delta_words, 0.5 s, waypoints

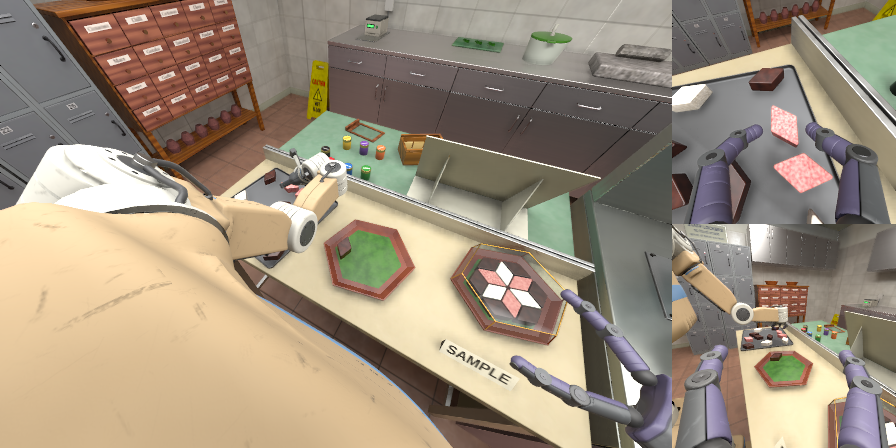R 293 332 73, -59 7 81, 81 2 59, 126, tips 0 -74 146, 0 74 147. L -165 562 643, -47 68 56, 76 0 65, 50, tips 0 33 146, 0 -33 147. Base. Head 44 52. Camera 631, 0 79 61, 100 0 0

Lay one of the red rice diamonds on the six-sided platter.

R right 0 tipaway 0 L left 15 down 37 away 19 cw 1 open 1t500500500i500500500 B500500500
